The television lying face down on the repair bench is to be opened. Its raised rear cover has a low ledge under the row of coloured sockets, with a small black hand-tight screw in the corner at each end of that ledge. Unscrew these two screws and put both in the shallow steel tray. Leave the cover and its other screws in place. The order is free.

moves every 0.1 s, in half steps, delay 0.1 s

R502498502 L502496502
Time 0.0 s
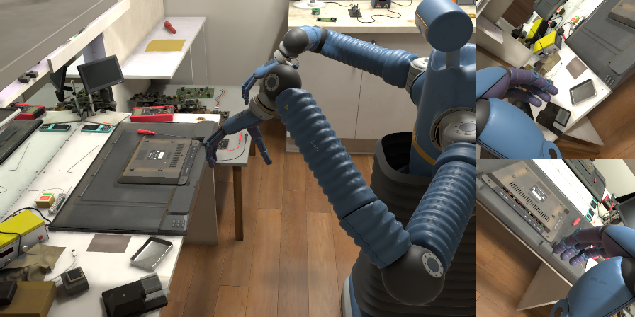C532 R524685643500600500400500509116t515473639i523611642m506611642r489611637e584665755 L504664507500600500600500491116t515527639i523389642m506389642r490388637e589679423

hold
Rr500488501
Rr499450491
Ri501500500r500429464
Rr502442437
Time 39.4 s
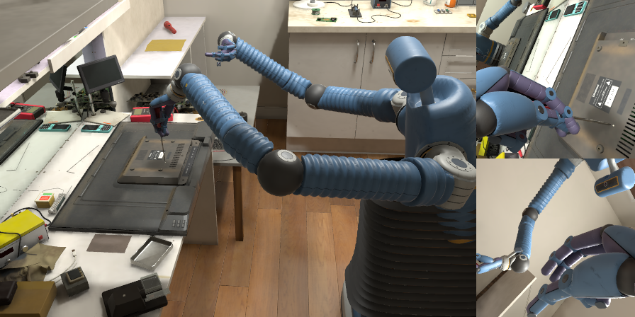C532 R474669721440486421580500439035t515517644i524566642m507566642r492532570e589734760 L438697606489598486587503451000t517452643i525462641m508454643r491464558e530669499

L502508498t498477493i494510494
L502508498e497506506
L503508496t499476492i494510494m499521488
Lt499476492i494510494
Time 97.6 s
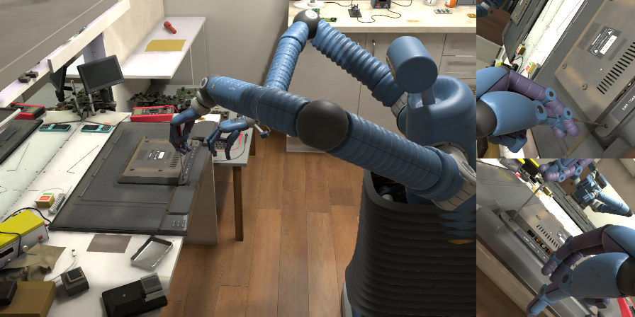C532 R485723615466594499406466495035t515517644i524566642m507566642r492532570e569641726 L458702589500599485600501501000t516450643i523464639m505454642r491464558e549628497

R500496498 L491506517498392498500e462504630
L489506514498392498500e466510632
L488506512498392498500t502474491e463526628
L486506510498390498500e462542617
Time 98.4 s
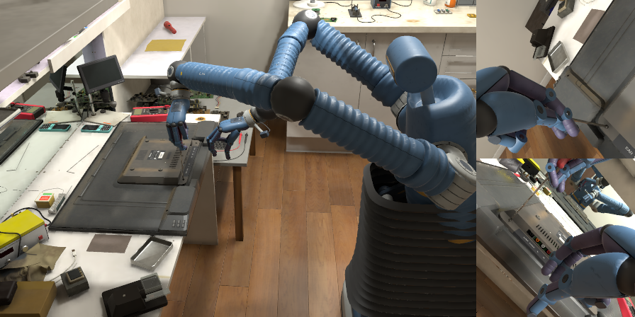C532 R484723615466594499406466496035t515517644i524566642m507566642r492532570e569641726 L453702594517599500503500600000t515451643i523464639m505455642r491464558e538636539

L492506497500434500500e508504597
L496506497500464500500e502510559
hold
hold
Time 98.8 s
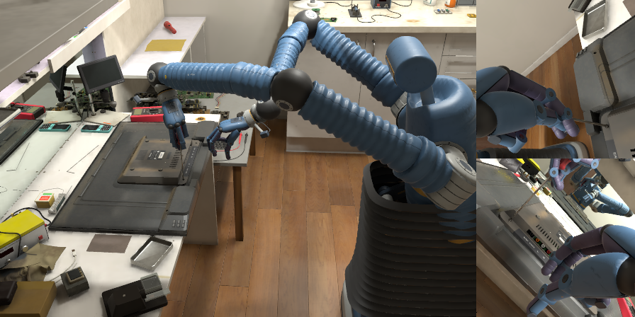C532 R484723615466594499406466496035t515517644i524566642m507566642r492532570e569641726 L451702594516599505466501594000t516451643i523464639m505455642r491464558e540635551

hold
L502500498
L502492498e499510518
L502486498e501508520
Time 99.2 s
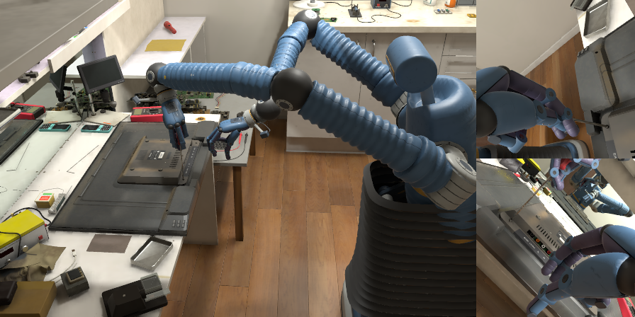C532 R484723615466594499406466495035t515517644i524566642m507566642r492532570e569641726 L451702594516599505466501594000t516451643i523464639m505455642r491464558e540634552

L504482499500506500500
L510488500500540500500e496500475
L516494501500576500500e491498432
L520496499500594500500e496492414
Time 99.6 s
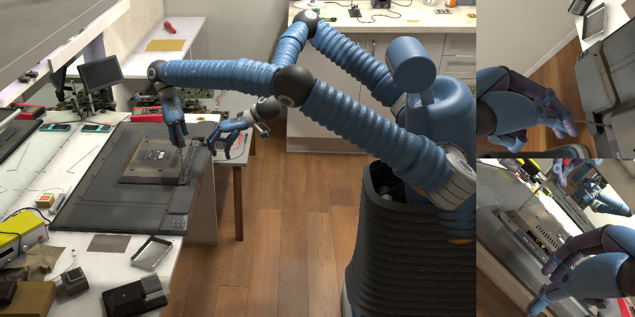C532 R484723615466594499406465495035t515517644i524566642m507566642r492532570e569641726 L452700594517599502484501599000t516451642i523464640m505454642r491464558e542631545

L521496497502598500500e501490411
L521498497502598500500e505490408
L519496493502598502500e501504395
L518498491502598502500
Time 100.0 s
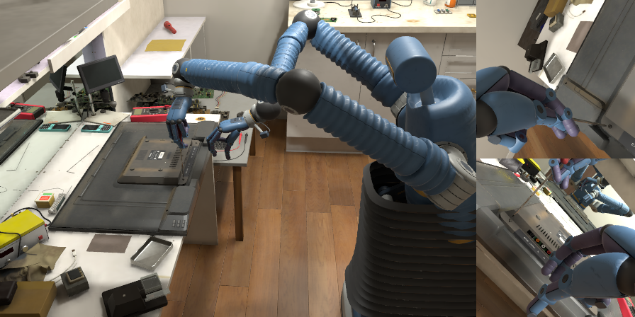C532 R484723615466594499406465495035t515517644i524566642m507566642r492532570e569641726 L455700594515598491551500586000t516451642i523464640m505454642r491464558e544627524

L514498486502598500500
L513496484502598500500e514510393
L511496482502598500500e514520389
L510498479502598500500e510536388
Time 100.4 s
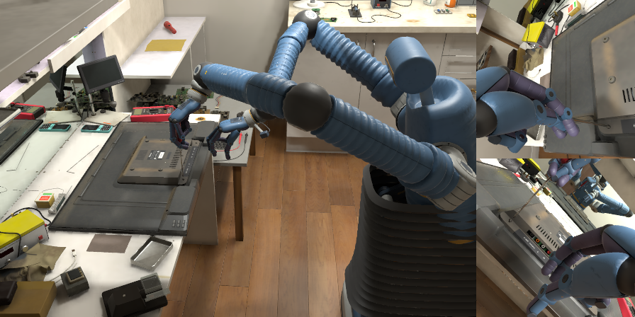C532 R484723615466594499406466495035t515517644i524566642m507566642r492532570e569641726 L458700591505599484595500531000t516451642i523464640m505454642r491464558e548629501

L504502478502598498500e504556389
L500502478502598498500e501568397
L497500479502596498500e497576408
L495500481502590498500e489580429
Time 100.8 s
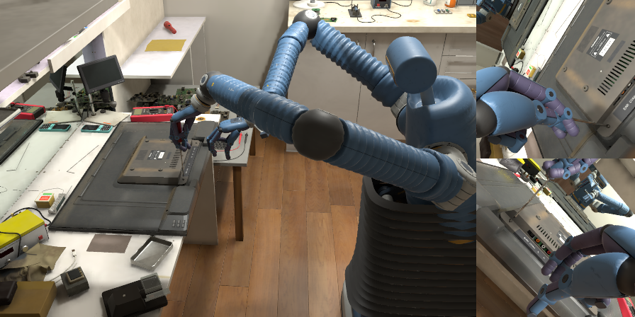C532 R484723615466594499406466495035t515517644i524566642m507566642r492532570e569641726 L458700587493598484592500461000t516451642i523464640m505454642r491464558e550640479

L492498485502586498500e485584445
R502498502 L490500486502582498500e478588462
L488500490502582498500e469592481
L485500491503582496500e464590498
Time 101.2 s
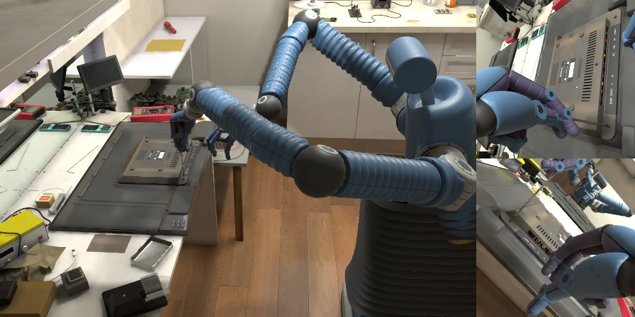C532 R484723615466594499406466495035t515517644i524566642m507566642r492532570e569641726 L456700584485598491553500415000t516451642i523464640m505454642r491464558e547656470

L487500494503586496500e456586519
L487500496500590498500e453580537
L484498499500594498500e447564562
L483498503500596498500e443554586
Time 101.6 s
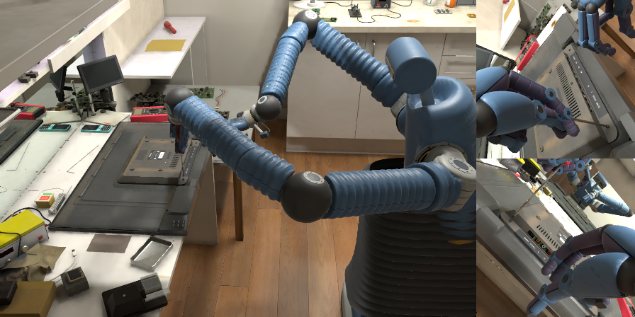C532 R484723615466594499406466495035t515517644i524566642m507566642r492532570e569641726 L452700583483598501493500400000t516450642i523464640m505454642r491464558e539670475

L485500508500598498500e442540606
L486502512498600498500e447526623
L488502514498600498500e453506636
L489496514498594498500e465494636
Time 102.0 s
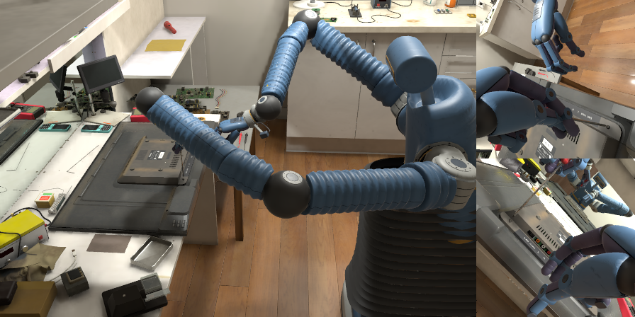C532 R484723615466594499406466495035t515517644i524566642m507566642r492532570e569641726 L449700585488598513430501429000t516450642i523464640m505454642r491464558e529675496

L496492512498560500500
hold
R503496496 L502498498498504500500
R503496496
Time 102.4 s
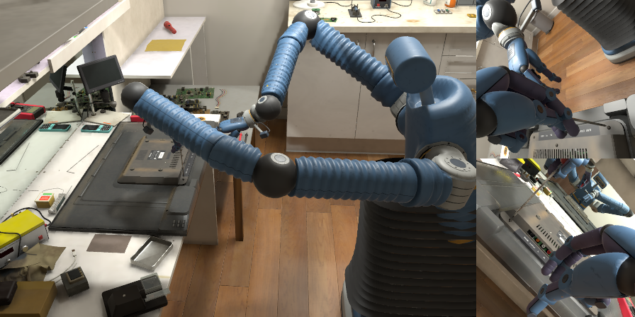C532 R484723615466594499406466495035t515517644i524566642m507566642r492532570e569641726 L448700587493598516410501457000t516450642i523464640m505454642r491464558e527673506

hold
hold
R502496500 L504496501
R502496500
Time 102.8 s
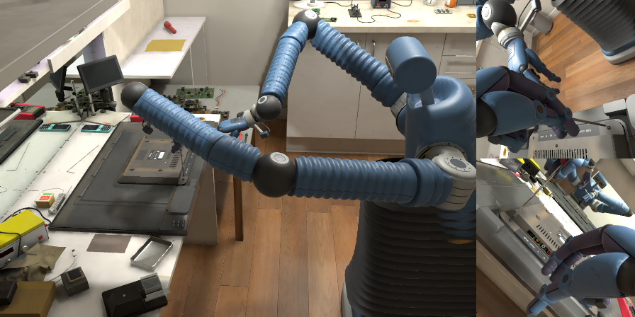C532 R484723615466594499406466496035t515517644i524566642m507566642r492532570e569641726 L448700587494599516409501458000t516450642i523464640m505454642r491464558e527673506

hold
hold
L500500498
hold
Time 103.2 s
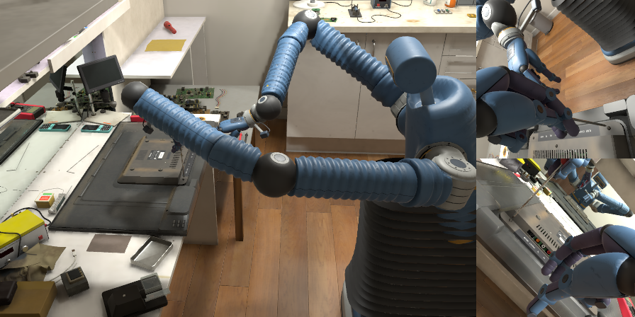C532 R484723615466594499406466495035t515517644i524566642m507566642r492532570e569641726 L448700587494599516410501457000t516450642i523464640m505454642r491464558e527674506

hold
L502496500500500502500
hold
hold
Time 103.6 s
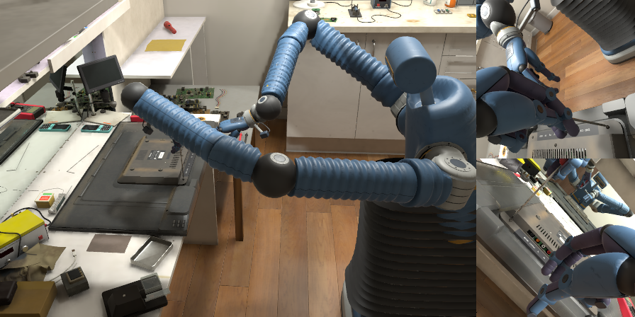C532 R484723615466594499406466495035t515517644i524566642m507566642r492532570e569641726 L447700587493599515410500457000t516450642i523464640m505454642r491464558e527674506

L502498500
L502500502
L502502502
L502502500
L502502498
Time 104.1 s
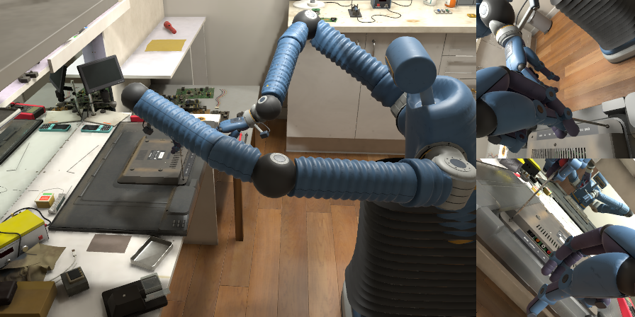C532 R484723615466594499406466495035t515517644i524566642m507566642r492532570e569641726 L447701587493599515410500457000t516450642i523464640m505454642r491464558e526674506

L502500498502498500500
L502500498502488500500
L505500497500476500500
L507500493500464500500e506504464
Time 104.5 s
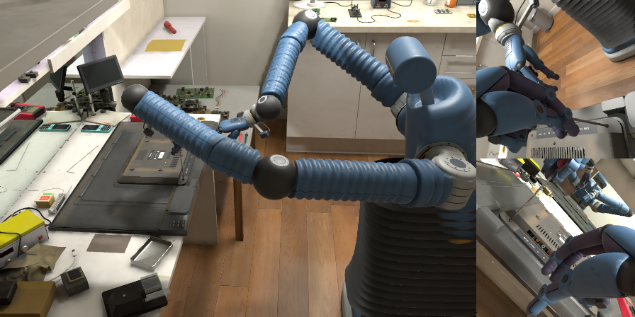C532 R484723615466594499406466495035t515517644i524566642m507566642r492532570e569641726 L447702587492598516412500452000t516450642i523464640m505454642r491464558e527675503

L510502491500456500500e512502449
L512502492500448500500
L511502494500448500500
L507502495500464500500
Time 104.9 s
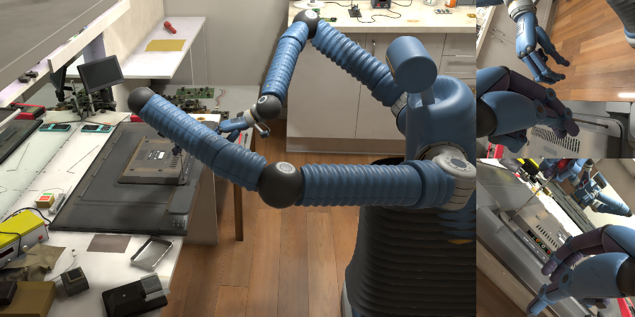C532 R485723615466594499406466495035t515517644i524566642m507566642r492532570e569641726 L449702585488599512432500427000t516450642i523464640m505454642r491464558e531674491

hold
hold
L502502502
hold
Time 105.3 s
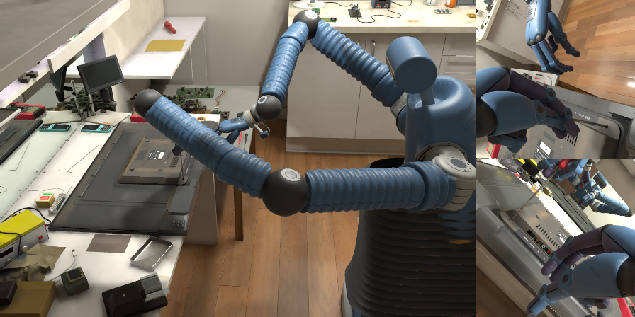C532 R484723615466594499406466495035t515517644i524566642m507566642r492532570e569641726 L449702585487599511440501420000t516451642i523464639m505454642r491464558e532674488

L506504499500476500500e507500481
L513504496498436502500
Re495504495 L519504493498406502500e542472420
R502498498 L523504496500400500500e546454429
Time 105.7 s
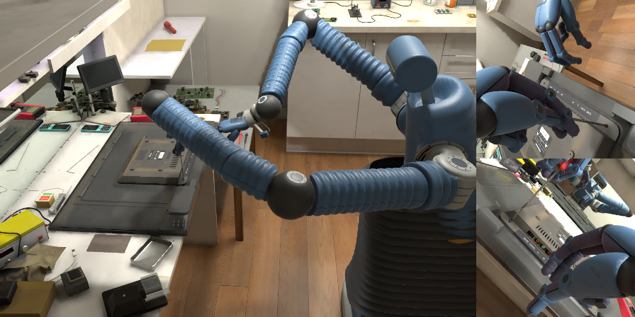C532 R485723615466594499406466495035t515517644i524566642m507566642r492532570e569641726 L451702584483599504474499404000t516450642i523464640m505454642r491464558e537670478

L520504499500402500500e545442449
R500496500 L520504503500408500500e537434474
L519506507500414500500e532430493
R502494502 L517504509498418500500e528416515
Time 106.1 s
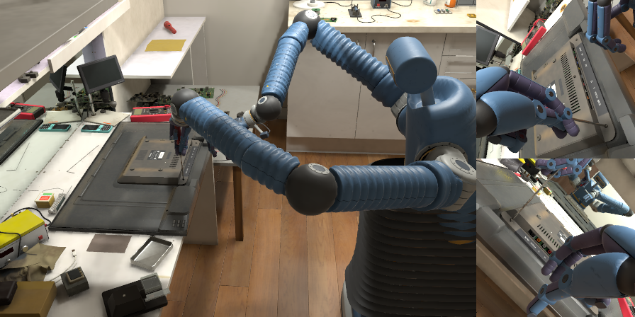C532 R484723615466594499406466495035t515517644i524566642m507566642r492532570e569641726 L454702584484599494538500408000t516450642i523464640m505454642r491464558e547656470

L516504511498418500500e520414536
R502496502 L514504512498416500500e515414553
L512506514498412500500e507422570
L510504516498410500500e500428587
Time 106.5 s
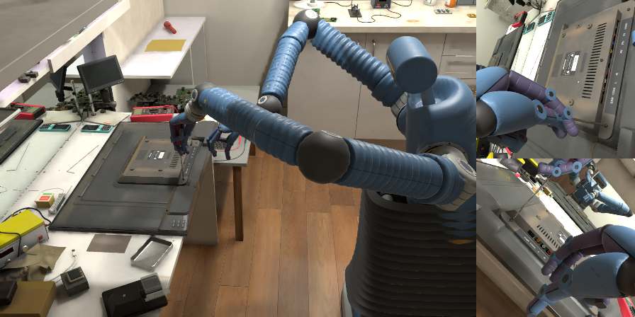C532 R484723615466594499406466495035t515517644i524566642m507566642r492532570e569641726 L457702586491599487583500445000t516450642i523464640m505454642r491464558e551638478

L507504517496404497500e493436604
L505504519496398497500e477464612
L501504520496392497500e464490618
L497506520498392498500e463498626
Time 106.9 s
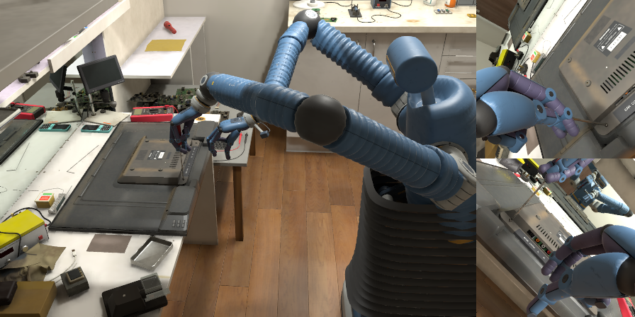C532 R484723615466594499406466495035t515517644i524566642m507566642r492532570e569641726 L458702589503599484599499512000t516450642i524464640m505454642r491464558e549628498

L493506519498392498500e466500632
R502494498 L491506517496392497500e466512632
L488506512496390497500e463530626
L486506510498390498500e461544615
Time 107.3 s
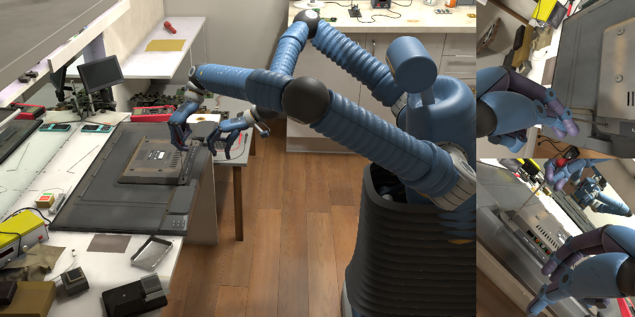C532 R484723615466594499406466496035t515517644i524566642m507566642r492532570e569641726 L456702593513599490563499578000t516450642i523464640m505454642r491464558e544628522

L483506505498392498500e461556603
L484506501498392498500e461566591
L486506498498400498500e475552591
L487508494500412498500e497520603
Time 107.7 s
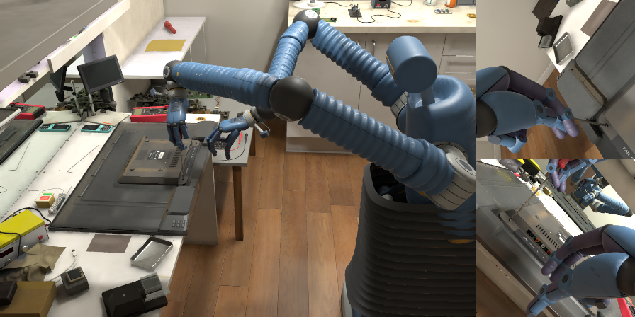C532 R484723615466594499406466496035t515517644i524566642m507566642r492532570e569641726 L452702594517599502493499600000t516450642i523464640m505454642r491464558e538636540

L490506496500434498500e508508597
L496504497500466500500e502510561
L502504498500488500500
hold
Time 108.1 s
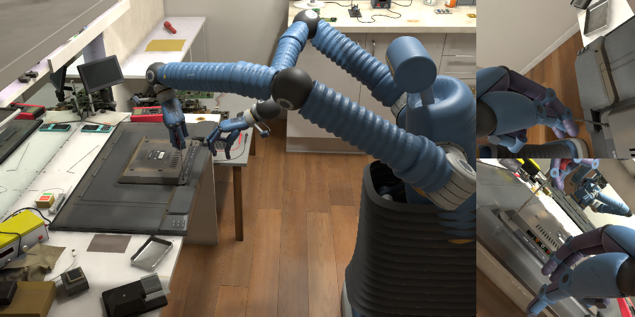C532 R484723615466594499406466495035t515517644i524566642m507566642r492532570e569641726 L451702594516599506464500593000t516450642i523464640m505454642r491464558e540635552

hold
L502498498
L502492498e497510518
L502486498e499508518
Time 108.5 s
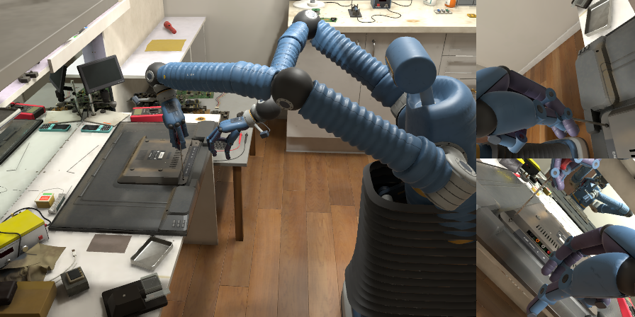C532 R484723615466594499406466495035t515517644i524566642m507566642r492532570e569641726 L451702594516599507464500593000t516450642i524464640m505454642r491464558e541634552

L506482499500506500500e500504514
R502498498 L512488498500540498500e494502477
L516496501500576498500e489504429
L518496499502594500500e488502403
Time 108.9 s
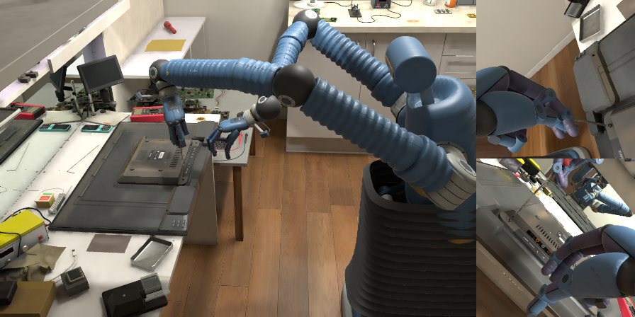C532 R484723615466594499406466495035t515517644i524566642m507566642r492532570e569641726 L452700595518598502490500599000t516450642i524464640m505454642r491464558e542631546

L521496497502598502500
L521494495502598502500e507486412
L521494493500598500500e506498404
L516500488500598500500e507504398
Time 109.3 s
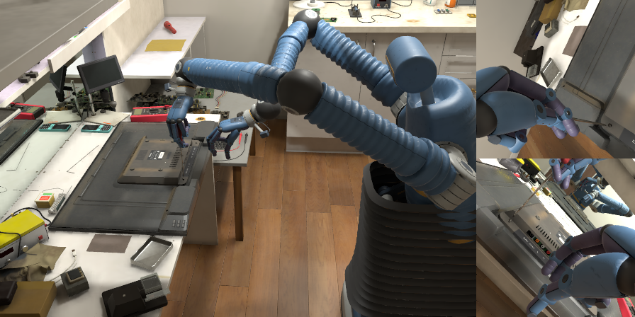C532 R485723615465594499406465495035t515517644i524566642m507566642r492532570e570641726 L456699593515598490557500582000t516450642i524464640m505454642r491464558e544628525

L514498486502598500500e513500397
L513496484502598500500e516506393
L512496480502598500500e512520389
L508500479502598498500e509538388
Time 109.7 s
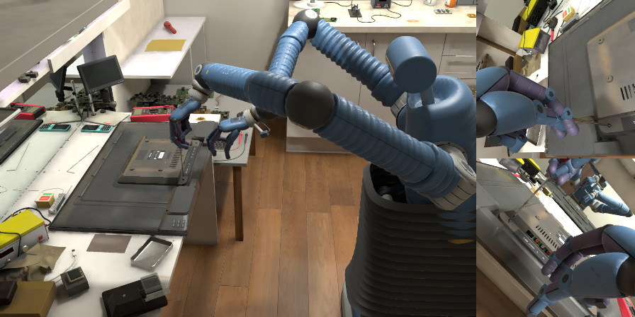C532 R484723615466594499406466495035t515517644i524566642m507566642r492532570e569641726 L458699590505598483597500524000t516450642i524464640m505454642r491464558e548627502

L504500478502598498500e504552389
L502502478502598498500e501566395
L497498479504598501500e498574404
L495498481504592501500e491582421
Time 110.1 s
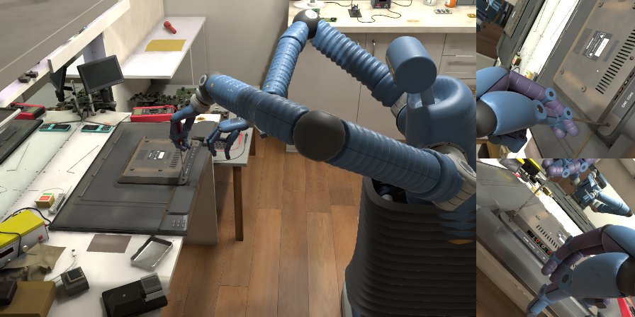C532 R484723615466594499406466495035t515517644i524566642m507566642r492532570e569641726 L458700587493598483589499455000t516450642i524464640m505454642r491464558e550638481

L491498482502588498500e484586440
L488500486502584498500e474592461
L488502490502582498500e469590479
L487502492500582498500e462592498
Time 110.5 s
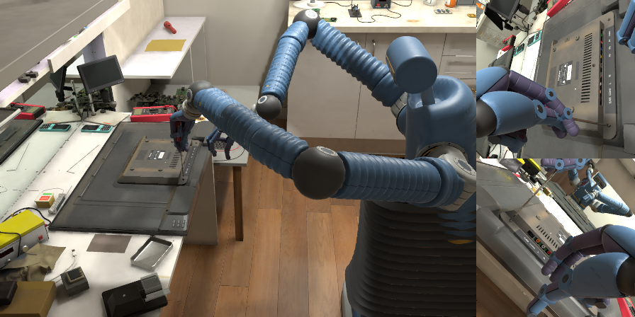C532 R484723615466594499406466495035t515517644i524566642m507566642r492532570e569641726 L455699584484598491547500412000t516450642i523464640m505454642r491464558e547654470

L485500493500586498500e457586517
L485500495501590496500e453578537
L484498499500594498500e445570560
L485500504500598498500e442560584
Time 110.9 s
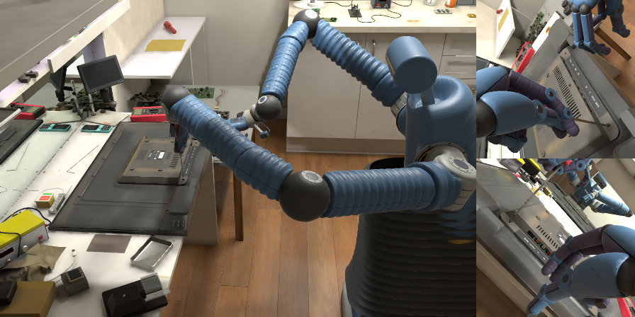C532 R484723615466594499406466495035t515517644i524566642m507566642r492532570e569641726 L452700583482598502485499401000t516450642i523464640m505454642r491464558e539669475

L484498510500600498500e447542601
L486498512500600498500e448526619
L488498514498600500500e454508632
L489498514498590500500e464496630
